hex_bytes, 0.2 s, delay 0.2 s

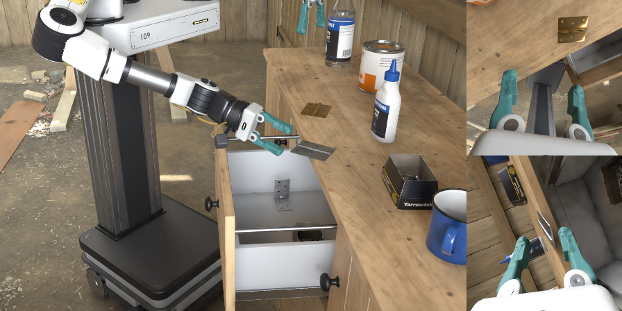R 98 461 919, 85 32 -41, -28 95 14, 40. L 190 298 1207, 0 100 0, -65 0 -76, 72. Camera 726, 0 48 88, 100 0 0

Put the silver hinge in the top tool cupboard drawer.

8077F88B7800800800955800800800800800800000
